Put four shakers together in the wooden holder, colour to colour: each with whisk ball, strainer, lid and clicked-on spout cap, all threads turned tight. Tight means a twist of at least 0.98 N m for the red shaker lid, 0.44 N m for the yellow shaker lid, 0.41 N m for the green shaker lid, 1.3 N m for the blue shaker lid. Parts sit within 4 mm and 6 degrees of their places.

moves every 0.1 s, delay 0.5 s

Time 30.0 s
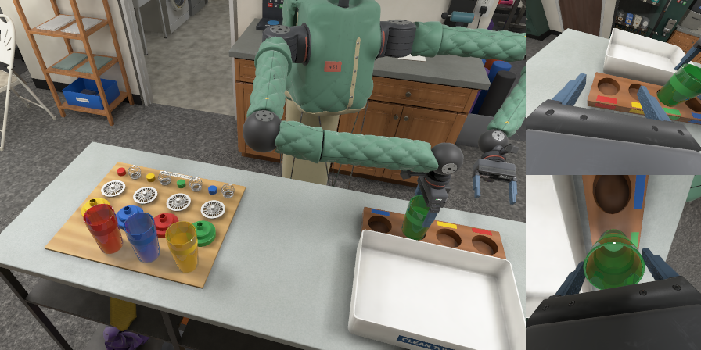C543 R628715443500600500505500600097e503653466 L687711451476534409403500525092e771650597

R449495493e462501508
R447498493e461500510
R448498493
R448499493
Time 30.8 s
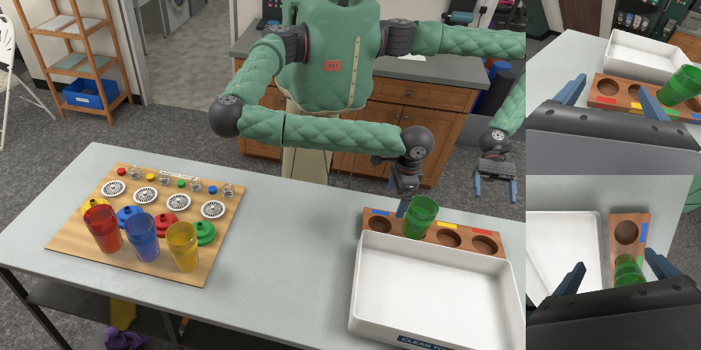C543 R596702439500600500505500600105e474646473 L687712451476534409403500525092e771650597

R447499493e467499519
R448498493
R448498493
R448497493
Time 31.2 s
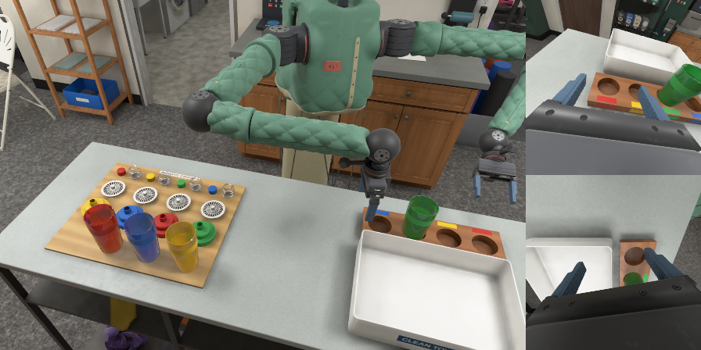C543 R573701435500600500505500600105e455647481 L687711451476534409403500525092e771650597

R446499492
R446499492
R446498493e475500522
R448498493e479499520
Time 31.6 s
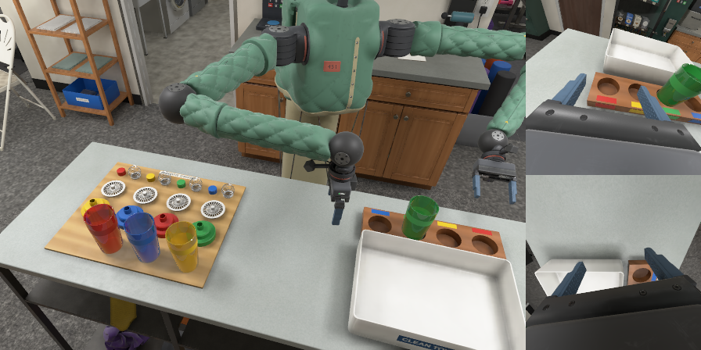C543 R551701431500600500505500600105e439647491 L687711451476534409403500525092e771650597

R448498492e480501520
R447499493e481504520
R446497492500500500500e483503519
R446498493e484502519
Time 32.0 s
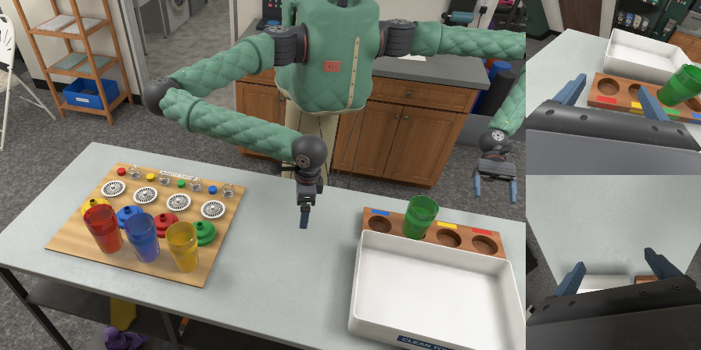C543 R527701428500600500505500600105e425648503 L687711451476534409403500525092e771650597

R448498493e488501515
R448498493e488500516
R448498493
R448498493
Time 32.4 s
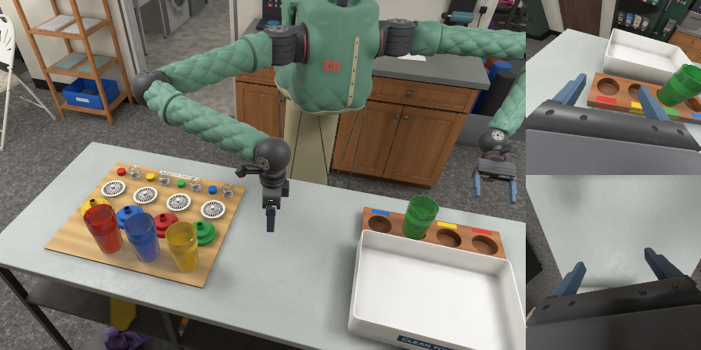C543 R504701424500600500505500600105e414648514 L687711451476534409403500525092e771650597

R448497492
R449498493
R450498493
R456500494
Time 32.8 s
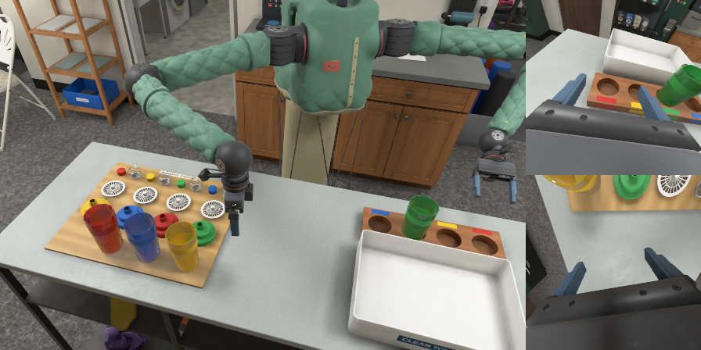C543 R481700421500600500505500600105e407648524 L687711451476534409403500525092e771650597

R465502496
R477504497e501499499
R487505499
R495502501
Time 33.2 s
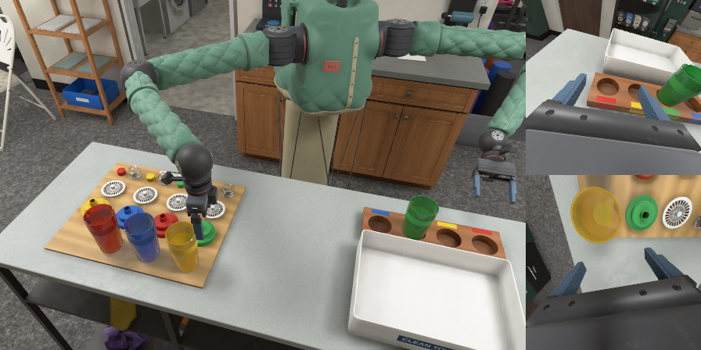C543 R458700417500600500505500600105e402649531 L686711451476534409403500525092e771650597

R499500501
R501498501
hold
hold
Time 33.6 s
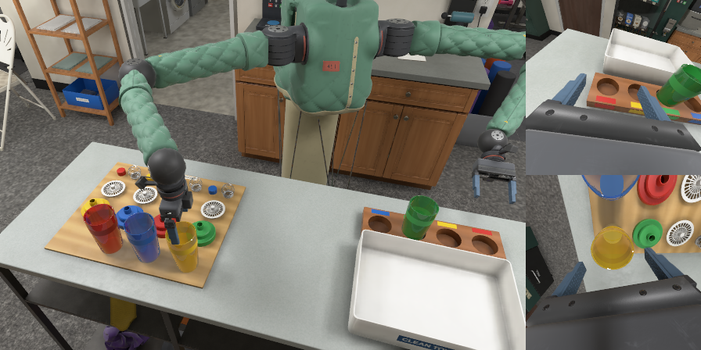C543 R446702415500600500505500600105e401649534 L686711451476534409403500525092e771650597

hold
R502498502
R503498502
R503498501
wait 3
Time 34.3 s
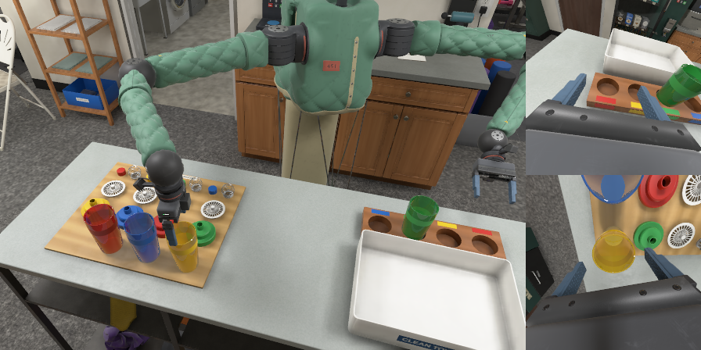C543 R446703415500600500505500600105e400649534 L686711451476534409403500525092e771650597

R502508502
R502518501
R501526501
R501527501
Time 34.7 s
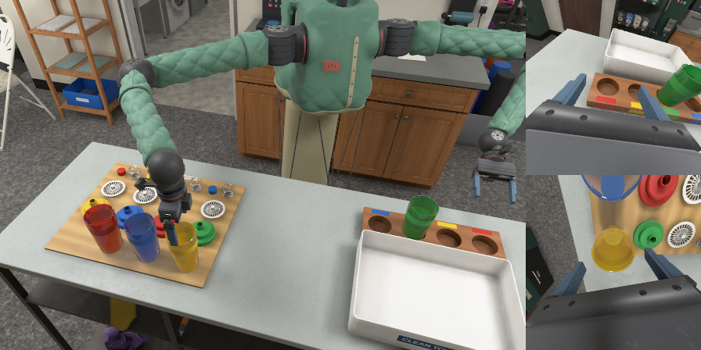C543 R447703415500600500505500600105e401649534 L686711451476534409403500525092e771650597

R501523501
R501514501
R501506502
hold
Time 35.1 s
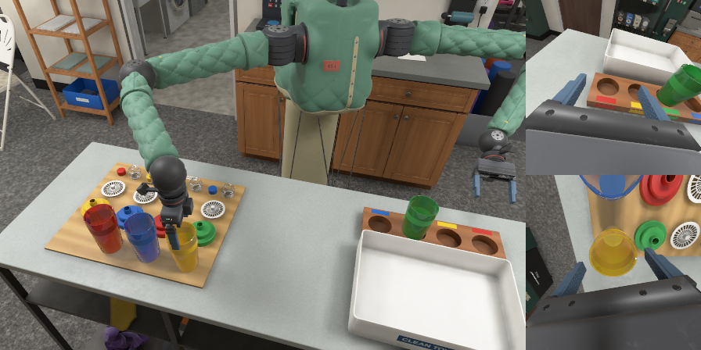C543 R447710415500600500505500600105e401651534 L686711451476534409403500525092e771650597

hold
R501498501500500500476
hold
R500498501
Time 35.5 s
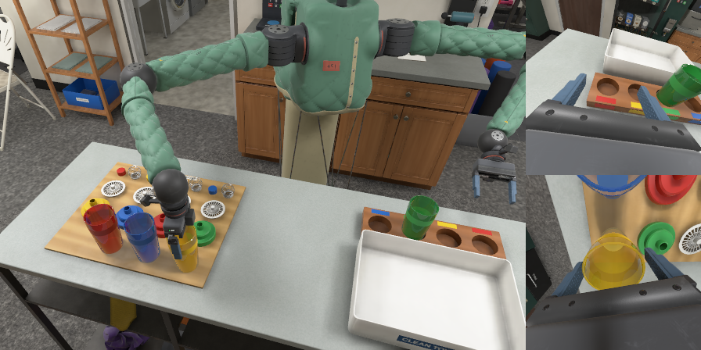C543 R447719415500600500505500600105e401653533 L686711451476534409403500525092e771650597

hold
R501498501500500500493
hold
R501496501
